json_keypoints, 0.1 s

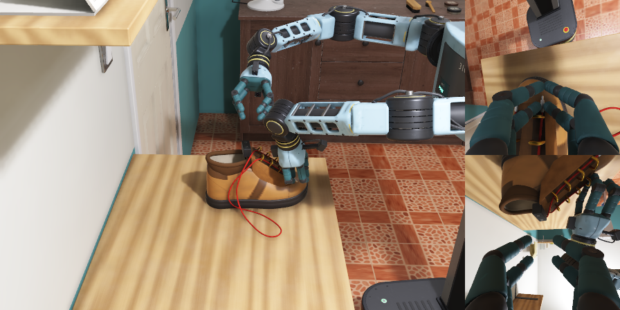R 628 -53 245, 23 82 -53, -96 27 0, 30, tips 18 -23 131, 19 23 131, -19 23 131, -19 -23 131. L 507 21 85, -30 -23 -93, 23 92 -31, 0, tips 19 9 128, 19 -5 126, -19 -9 128, -19 9 129. Base. Camera 798 1208 875, -8 -85 -51, -100 10 0
{"right": {"points": [600.0, -150.6, 308.8, 652.0, -59.5, 245.4, 603.9, -45.7, 245.4], "thumb": [18.4, -23.1, 131.2], "index": [18.6, 23.2, 131.1], "middle": [-18.6, 22.9, 131.0], "ring": [-18.6, -22.8, 131.0]}, "left": {"points": [542.9, 48.8, 195.6, 509.5, 29.9, 81.5, 504.9, 11.4, 87.6], "thumb": [18.5, 8.9, 128.0], "index": [18.6, -4.7, 126.5], "middle": [-18.6, -9.3, 128.4], "ring": [-18.6, 9.1, 128.8]}, "base": [0.0, 0.0, 0.000]}

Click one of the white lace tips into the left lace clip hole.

{"right": {"points": [600.6, -149.9, 308.4, 652.7, -58.8, 245.0, 604.5, -45.1, 245.0], "index": [18.6, 23.3, 131.0], "middle": [-18.6, 23.0, 131.0], "ring": [-18.6, -22.9, 131.0]}, "left": {"points": [544.8, 53.0, 193.9, 512.1, 35.7, 78.8, 505.2, 9.6, 88.3], "thumb": [18.5, 13.7, 129.6], "index": [18.6, -11.0, 129.2], "middle": [-18.6, -10.3, 129.1], "ring": [-18.6, 9.7, 129.3]}}
